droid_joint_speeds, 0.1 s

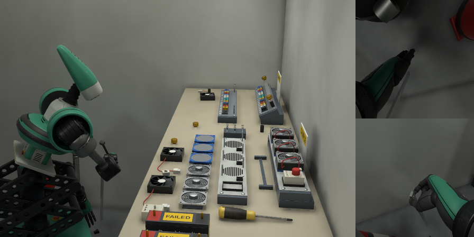R joints 66 -8 -87 68 40 -16 62, 395 355 459, -45 70 -56, 84 54 0, 4, tips 16 34 124, 16 60 125, 7 45 63, -10 43 56, -22 42 51. L joints 55 40 -120 67 -8 -45 8, 285 392 141, 42 76 -50, 7 52 85, 30, tips 55 -104 74, 27 -143 97, 4 -154 102, -17 -142 101, -40 -123 85. Torso joints 6. Base. Camera -64 -2056 1509, 34 89 -31, 93 -36 -1

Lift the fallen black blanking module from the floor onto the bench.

[0.00, 0.00, 0.00, 0.00, 0.00, 0.00, 0.00, 1.00, 0.000, 0.000, 0.000, 0.000, 0.000, 0.000, 0.000, 0.000, 0.000, 0.000, 0.000, 0.000, 0.000, 0.000, 0.000, 0.06, -0.08, -0.18, -0.09, -0.37, 0.06, -0.72, 0.69, 0.000, 0.000, 0.000, 0.000, 0.000, 0.000, 0.000, 0.000, 0.000, 0.000, 0.000, 0.000, 0.000, 0.000, 0.000, 0.000, 0.000, 0.000, 0.00]
